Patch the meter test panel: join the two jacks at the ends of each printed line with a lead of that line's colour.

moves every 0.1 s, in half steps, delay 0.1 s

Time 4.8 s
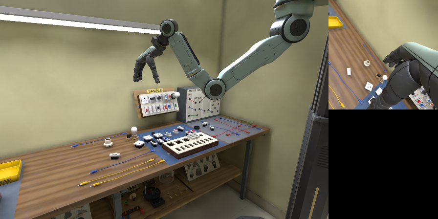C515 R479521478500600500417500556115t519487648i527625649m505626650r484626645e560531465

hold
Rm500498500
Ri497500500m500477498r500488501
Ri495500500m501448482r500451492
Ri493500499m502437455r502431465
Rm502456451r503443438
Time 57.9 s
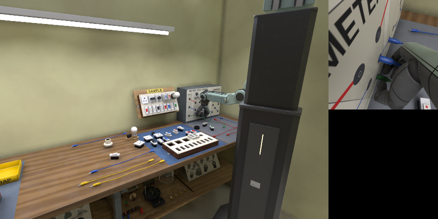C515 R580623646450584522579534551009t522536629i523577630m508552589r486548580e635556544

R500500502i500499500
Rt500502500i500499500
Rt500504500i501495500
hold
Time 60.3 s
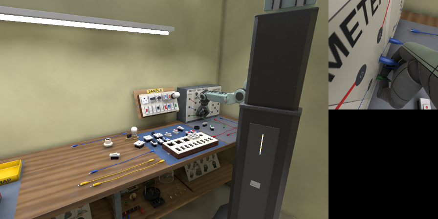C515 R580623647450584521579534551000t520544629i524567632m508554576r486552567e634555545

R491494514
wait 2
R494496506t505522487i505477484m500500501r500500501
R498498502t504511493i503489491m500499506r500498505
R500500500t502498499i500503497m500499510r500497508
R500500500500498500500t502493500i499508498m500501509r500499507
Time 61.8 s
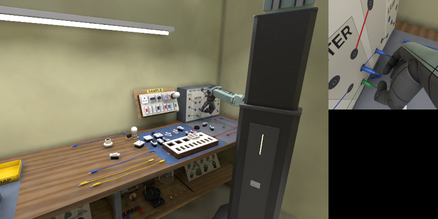C515 R592610641449584519573530561009t522537629i524576630m508553589r486548580e643561535

R563412529516454493500
R558420534518452495500
R552428536518450495500
R543440532516448495500
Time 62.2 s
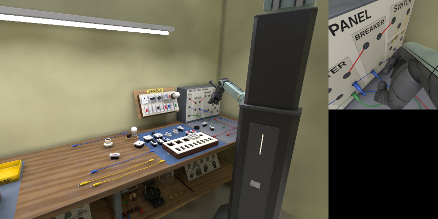C515 R605592646448585512549519585009t522537629i524576630m508553589r486548580e651563533

R533452529516448495500
R519484513514446493500
R510518494512442491500
R511544473508442492500
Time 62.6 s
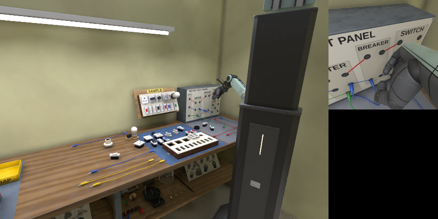C515 R611585650450587499511507599009t522537629i524576630m508553589r486548580e655562539

R518556459508442492500
R530560451506442494500
R538560446506442498500
R544560446506442500500
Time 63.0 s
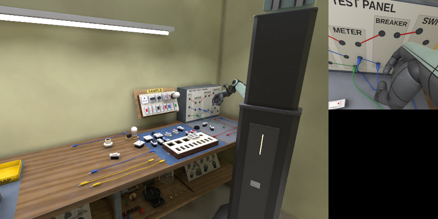C515 R617597640459590483467503594009t522537629i524576630m508553589r486548580e659562538

R548560444506440500500
R551564442504440500500
R553570438504438500500
R545570440504444500500
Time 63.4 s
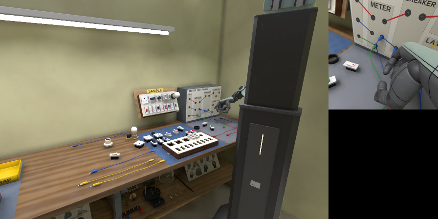C515 R628611627469591471429498571009t522537629i524576630m508553589r486548580e664562539

R532566453502458500500
R519550469500474500500
R507524486
hold
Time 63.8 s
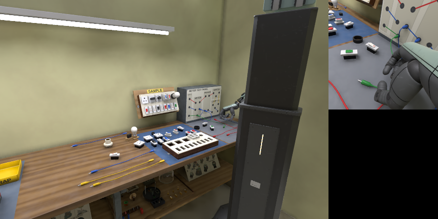C515 R634624617477591465413496549009t522537629i524576630m508553589r486548580e666561542

hold
R489512480500502498500
R480528465500504500500
R480544461500504500500
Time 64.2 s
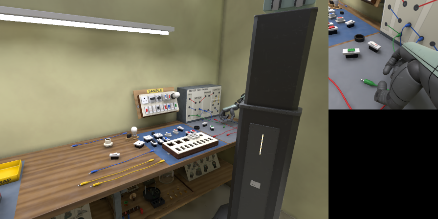C515 R632626614477591465413497550009t522537629i524576630m508553589r486548580e666561540

R485550471
R489546482
R496536492
R500518498
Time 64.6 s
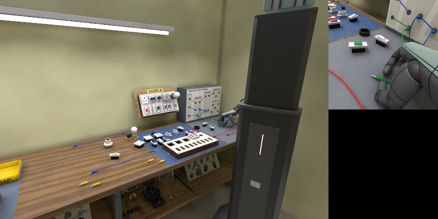C515 R629636609477591466414497551009t522537629i524576630m508553589r486548580e665563535

R500504500
Rt499503500i500497500
Rt499504500i500495500
hold
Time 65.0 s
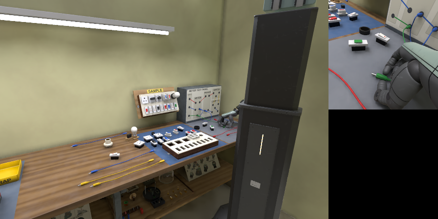C515 R629637609477591466414497551007t523538628i524575631m508553589r486548580e665563535

Ri500495500
Rt499501501i501495500
Rt499501501i501495500
Rt499498501i500499500
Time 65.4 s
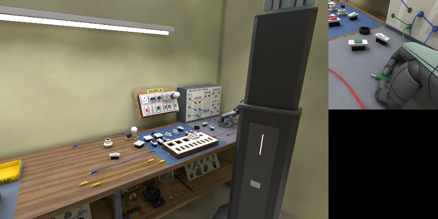C515 R629637609477591466414497551001t523540628i524569631m508553589r486548580e665563535

Rt499501499i500498498r500500499
Rt500504498i501496497m500500496r500500497
Rt500506498i501494497r500500496
Rt500506498m500500496r500500496
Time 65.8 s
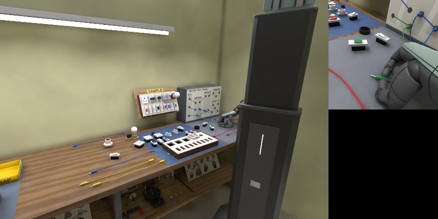C515 R629637609477591466414497551000t523540628i525567630m508553587r486548577e665563535

R500502500t500507498i501495498m500500496r500500497
Ri501495498m500500496r500500497
Rt500507497m500500496r500501497
Ri501494498m500500496r500501497
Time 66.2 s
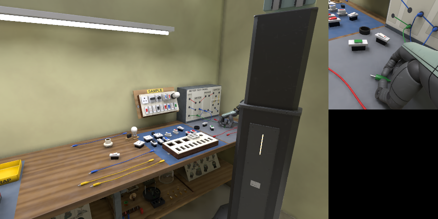C515 R629637609477591466414497551000t523541628i525566630m508553582r486548573e665563535

R494488500500502498500r500501497
R486464501500506496500m500500497r500501497
R468438503498514492500t501506498i501495498m500501497
R448422506493524488500t501507497i501495497r500501498
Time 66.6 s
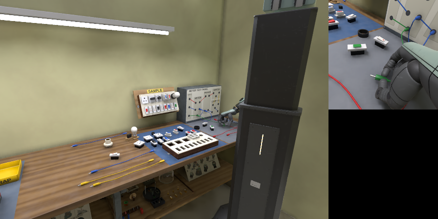C515 R626630610478592467417500556000t523541628i525566631m508553577r486550569e663565531

R434416509491532486500i501494497r500502499
R428418509491538486500r500502499
R426422511491542488500
R428430509492546492500
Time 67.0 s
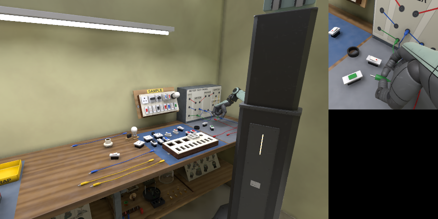C515 R613614612479592467433511573000t523542628i525566631m508554576r486552568e660566527

R432436507492550494500
R436442507494550498500
R438448507494552500500
R444458504496554502500
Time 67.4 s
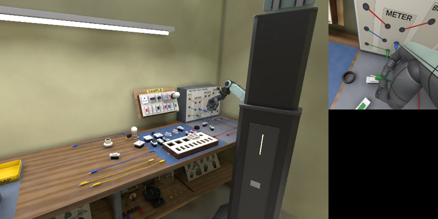C515 R596599614469591472470519594000t523542628i525566631m508554576r486552567e655566525

R446466506498554502500
R448472504498556502500
R450478506496558504500
R452490506496558504500
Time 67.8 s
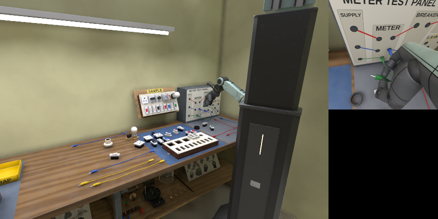C515 R585592616460590484506520598000t523542628i525566631m508554576r486552567e652566524

R454500508494558504500
R456510510492560504500
R458526512488560507500
R461540516484558511500
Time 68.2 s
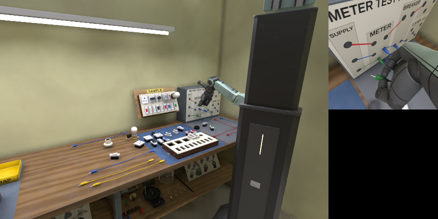C515 R575593618453588500547525584000t523542628i525566631m508554576r486552567e644564527

R465556522481556515500
R469570523479550519500
R473586523477542523500
R479590519479530523500
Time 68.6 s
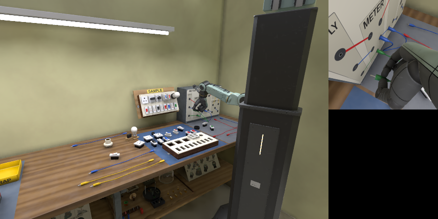C515 R567607623444582507571544555000t523542628i525566631m508554576r486552567e636560534

R486574511487514519500t502507497
R494550504495500512500
R500524500498496506500
R502506498
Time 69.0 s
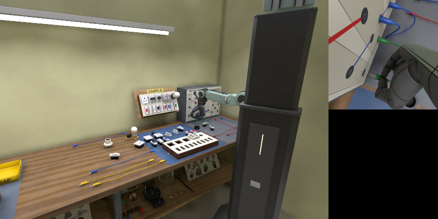C515 R564621626435576505570556544000t523542628i525566631m508554576r486552567e635558538

Rt501506498i500496498
Rt501503499i500498499
Rm500500501r500499501
R500500500m500499502
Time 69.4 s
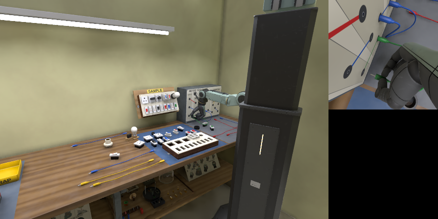C515 R564621625435576505569557545000t524542628i525567631m508554576r486552567e635559538

R498498502t500503499r500499502
R492496508498498500500m500500502
R491496512
R491498514500498500500
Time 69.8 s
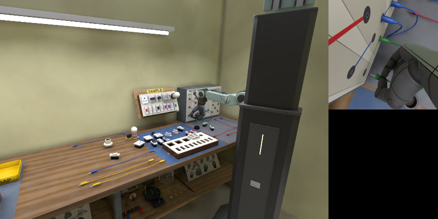C515 R563621627435576504569557545000t524542628i525567631m508553578r486551569e634558539

R491500512500498500500
R494498510
R496498508
R496498506
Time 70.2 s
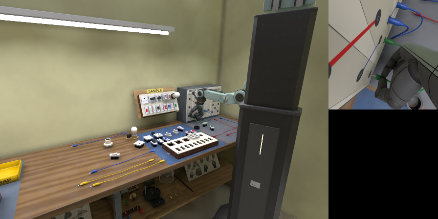C515 R561621629435576503568557545000t524542628i525567631m508554579r486551570e632556542

R496500504
hold
hold
Rt501504498i500497498m500500499
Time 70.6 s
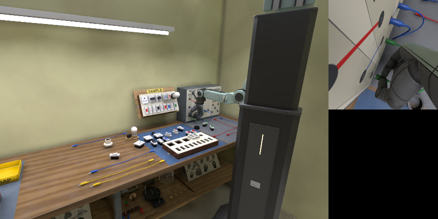C515 R561621630435576503568557545000t523542628i525567631m508554579r486551570e632556543

Rt501505498i500496498m500500498r500500499
R500500502502502502500t502510495i502491495m500499500r500500499
R500500504506506506500t502517491i503484491r500500501
R498498504508508506500t504524486i505478486r500500501
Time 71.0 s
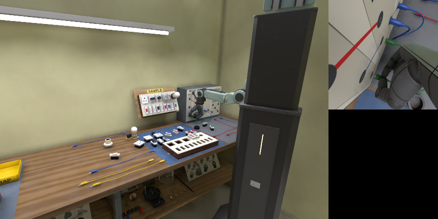C515 R561621630434575505568557545000t523542628i525567631m508553578r486551569e632556542

R498496506506506504500i504478485m500501499r500500499
R496496508t504525485i505476483m500501498r500501498
R496496510
R495496514
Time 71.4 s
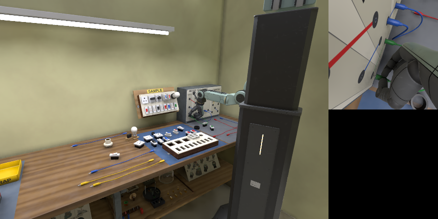C515 R560621630433573510569557545000t522543628i524567632m508554577r486551568e633557540

R491494516
R491494516
R489494519
R487494521
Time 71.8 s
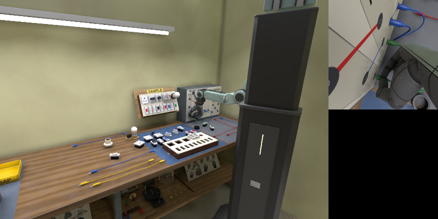C515 R560621632433573509569557545000t521543628i524567632m508554576r486552568e632556542

R487494521
R489496517
R493496516
hold
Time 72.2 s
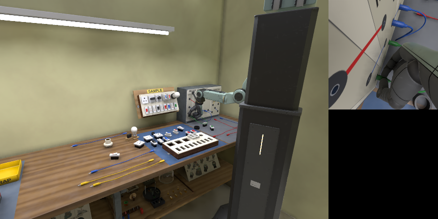C515 R559620633433573510569557545000t521543628i524567632m508554576r486552568e631555543

hold
R496498508t503513493i503487492
R498500502t501500500i500499500
R500500500t499499500i499500500
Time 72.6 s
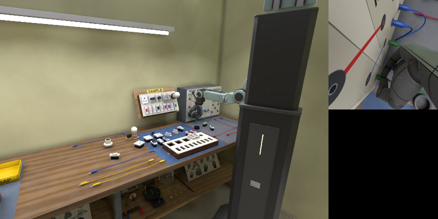C515 R559621632433573510569557545000t522543628i527567632m508554576r486552568e631555543

Ri498501499
R500502496t500499500
R506498492t500501500
R523486483t500497500i499503500
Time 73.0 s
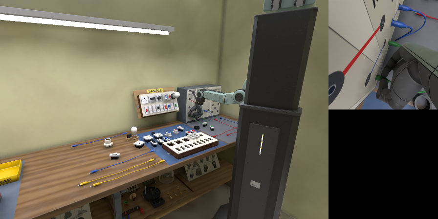C515 R559620632432573510569557545001t521541629i525568632m508554576r486552568e632556542

R539470470502496498500t500492500i498509499m500499504r500498504
R542458446504486494500t501493500i499508499m500500507r500497507
R535452424506476490500t501497500m500500507r500497508
R502460412511462485500t501501500i500501500m499500507r500499506
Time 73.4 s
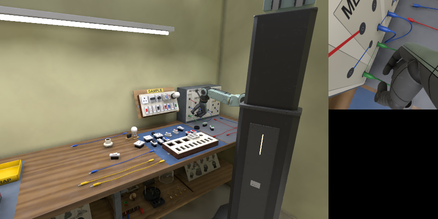C515 R567613623434575507567554550011t521535629i523576631m508553582r486549573e638560535

R468474405517448479500m499499506r500500504
R446482402521440479500r500500503
R440486405523440481500m500500502
R440486405523442485500m500500501
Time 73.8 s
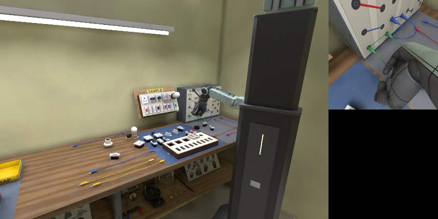C515 R558608599448585494545533583009t522536629i523577631m508552589r486548579e643565521

R442486402525442487500
R442486404528442491500m500500501
R442488406526444493500
R450490420522452497500
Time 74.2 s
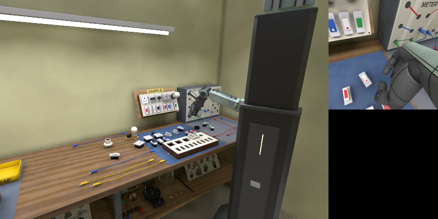C515 R547605581459591492511514598009t522536629i523577631m508552589r486548579e645566514

R463494440518462499500
R481496467510478502500
hold
R500500500
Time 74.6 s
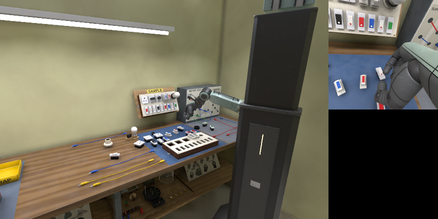C515 R541604570462592493488502599009t522536629i523577631m508552590r486548579e648567511

hold
hold
B497500496
B491500487
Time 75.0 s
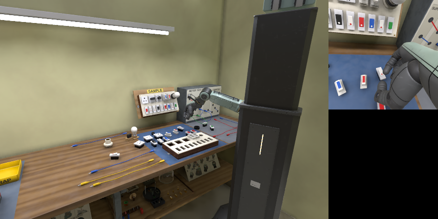C515 R540604570462592493488503599009t522536629i523577631m508552590r486548579e648567511

B483500476
R500500498 B476501467
B471501459
B466501453
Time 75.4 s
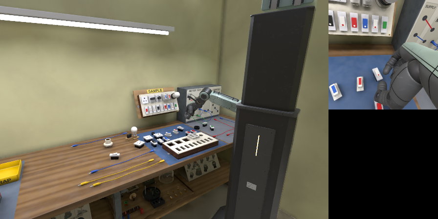C515 R543604573461592496497503600009t522536629i523577631m508552590r486548579e645567505

R500500500 B461502447
B458502441
B456503439
B454503437
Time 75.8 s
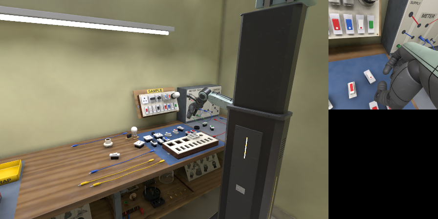C515 R546604576461592502513503599009t522536629i523577631m508552590r486548579e637567494

R500500502 B454503438
B456503440
B458502442
B461502447
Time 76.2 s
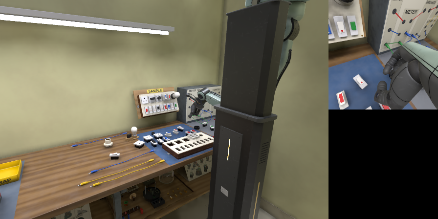C515 R552604580462592510532503595009t522536629i523577631m508552590r486548579e624567482

R500500500 B466502453
B471502460
R500500500 B477501470
B484501479
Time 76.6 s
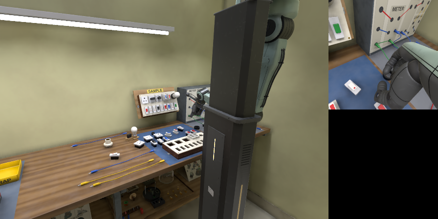C515 R555604582464592516546503589009t522536629i523577631m508552590r486548579e611567473

B491501488
R502500500
B498501504
B494501512
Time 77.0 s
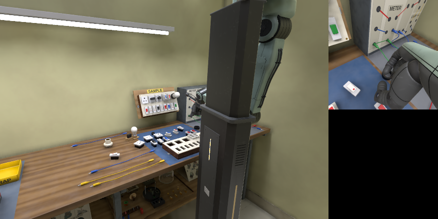C515 R555604582465592516547503588009t522536629i523577631m508552590r486548579e609567472

B490500521
R494500498 B486500529
R494500498 B483500536
B480500543
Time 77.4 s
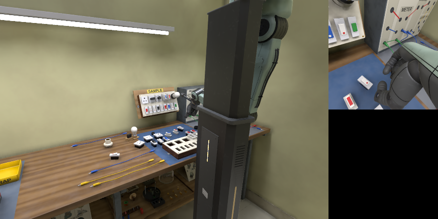C515 R542604578463592514542503591009t522536629i523577631m508552590r486548579e604567471

B477499550
B474499556
R496500498 B472499560
B470498565
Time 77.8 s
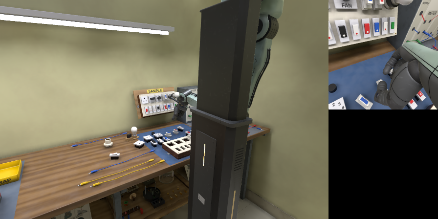C515 R515604565462592508528503596009t522536629i523577631m508552590r486548579e593567469

B469498569
B468498569
B467498569
B467498571
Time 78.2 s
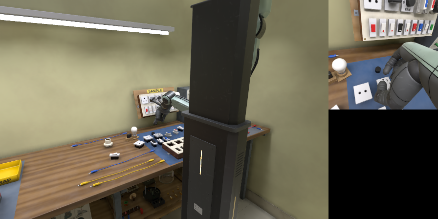C515 R478604537461592500506503600009t522536629i523577631m508552590r486548579e573567460

B467497571
B468497568
B469497564
B471498560
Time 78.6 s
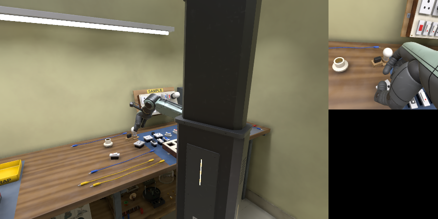C515 R452604509462592493488503599009t522536629i523577631m508552590r486548579e562567452

B472498556
B474498552
B477498546
B481498538
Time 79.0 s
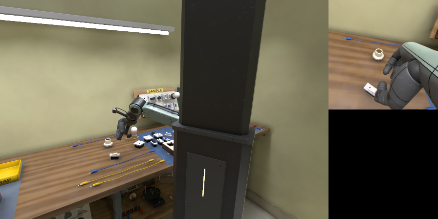C515 R434604479464592486471503596009t522536629i523577631m508552590r486548579e551567441

B484499531
R504500504 B487499525
B490499519
B494499512
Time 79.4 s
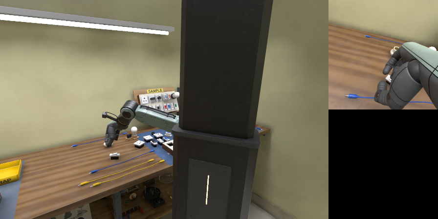C515 R426604462465592483462503592009t522536629i523577631m508552590r486548579e546567434

R500498502
hold
hold
hold
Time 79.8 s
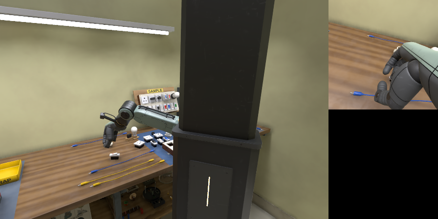C515 R425604459465592482461503592009t522536629i523577631m508552590r486548579e545567433

hold
R490520490502494502500
R481542483502488502500
R473560479502484504500
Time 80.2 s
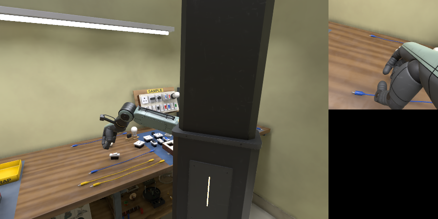C515 R424607458465592482458502591009t522536629i523577631m508552590r486548579e545567433

R467572475504480506500
R465580472504480506500
R467582471502482506500
R473574477502488504500
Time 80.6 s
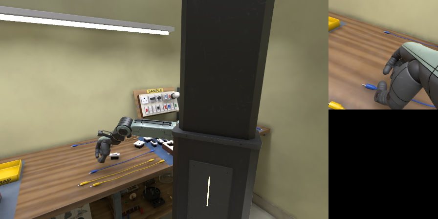C515 R416623452465591479445498584009t522536629i523577631m508552590r486548579e542566433

R483564485502494504500
R490548492
R496534498
R500516498
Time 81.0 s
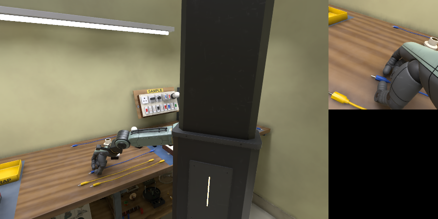C515 R413636450465591479442496581009t522536629i523577631m508552590r486548579e538565433

hold
hold
Rt500500501i500498500
Rt500503501i501495500
Ri501494500
